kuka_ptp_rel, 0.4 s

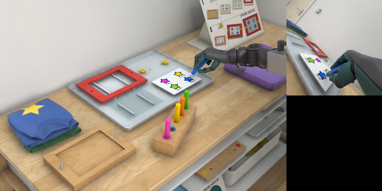R joints 17 74 121 81 -44 -95, 777 -58 70, 51 28 -81, 71 38 59, 9, tips 16 37 121, 21 62 123, 4 62 122, -9 31 78, -18 32 70. Torso joints 590. Base. Camera -2 1056 842, 58 -59 -56, -70 -71 3

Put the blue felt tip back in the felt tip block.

PTP_REL {A1 0.70, A2 -0.01, A3 -7.4, A4 -0.08, A5 -0.67, A6 -0.16}
GRIP(0.0)
